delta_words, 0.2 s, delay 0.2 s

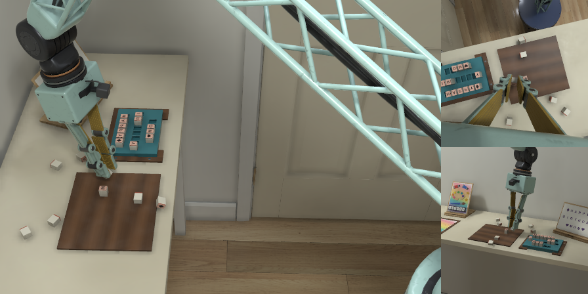R -253 969 931, 22 97 -10, -40 -1 -92, 17. Base. Camera 1035, 1 70 71, 100 -1 0

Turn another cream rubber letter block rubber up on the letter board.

R left 8 up 2 tipaway 3 ccw 15 tipleft 10 close 8 B500500500
